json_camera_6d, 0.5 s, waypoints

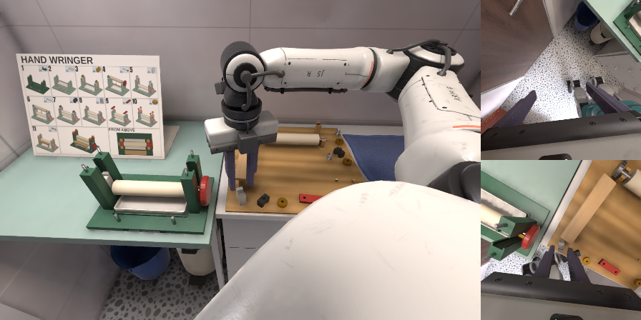R 1 51 502, 0 74 67, 95 -20 23, 32. L -388 195 20, 0 74 67, 67 -50 55, 128. Base. Head -48 42. Camera 1335, 0 -74 -67
{"right": {"position": [0.001, 0.051, 0.502], "rotation": [-0.308, -0.638, 0.706, 0.951, -0.204, 0.231], "gripper": 0.032}, "left": {"position": [-0.388, 0.195, 0.020], "rotation": [-0.739, -0.452, 0.499, 0.674, -0.496, 0.548], "gripper": 0.128}, "base": [0.000, 0.000, 0.000], "head": [-0.831, 0.734]}

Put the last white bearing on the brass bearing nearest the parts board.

{"right": {"position": [0.001, 0.076, 0.524], "rotation": [-0.299, -0.640, 0.707, 0.954, -0.198, 0.225], "gripper": 0.032}, "left": {"position": [-0.388, 0.195, 0.020], "rotation": [-0.739, -0.452, 0.499, 0.674, -0.496, 0.548], "gripper": 0.128}, "base": [0.000, 0.000, 0.000], "head": [-0.830, 0.734]}
